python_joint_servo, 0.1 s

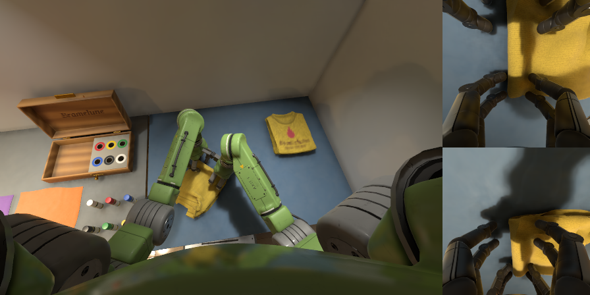R joints -25 -25 35 95 143 128 21, 343 -33 28, -3 15 -99, -77 63 12, 63, tips 18 -40 146, 18 39 146, -18 39 147, -18 -40 146. L joints -21 -14 51 61 54 -136 33, 412 57 29, -16 0 -99, -77 63 12, 35, tips 18 27 147, 18 -24 146, -18 -25 146, -18 25 146. Torso joints 738. Base. Head -6 63. Camera 95 -6 785, 45 -5 -89, -10 -100 0
right.servo_j([-0.440, -0.437, 0.605, 1.665, 2.495, 2.238, 0.371])
right.gripper.move(0.063)
right.move_thumb(0.018, -0.040, 0.146)
right.move_index(0.018, 0.039, 0.146)
right.move_middle(-0.018, 0.039, 0.147)
right.move_ring(-0.018, -0.040, 0.146)
left.servo_j([-0.361, -0.249, 0.896, 1.070, 0.950, -2.369, 0.578])
left.gripper.move(0.035)
left.move_thumb(0.018, 0.027, 0.147)
left.move_index(0.018, -0.024, 0.146)
left.move_middle(-0.018, -0.025, 0.146)
left.move_ring(-0.018, 0.025, 0.146)
torso.move(0.738)
base.move(0.000, 0.000, 0.000)
head.move(-0.100, 1.099)

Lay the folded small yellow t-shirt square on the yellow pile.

right.servo_j([-0.440, -0.436, 0.602, 1.664, 2.498, 2.232, 0.375])
right.move_thumb(0.018, -0.040, 0.147)
right.move_index(0.018, 0.040, 0.146)
right.move_middle(-0.018, 0.040, 0.147)
left.servo_j([-0.364, -0.251, 0.892, 1.072, 0.947, -2.364, 0.577])
left.gripper.move(0.034)
left.move_middle(-0.018, -0.024, 0.147)
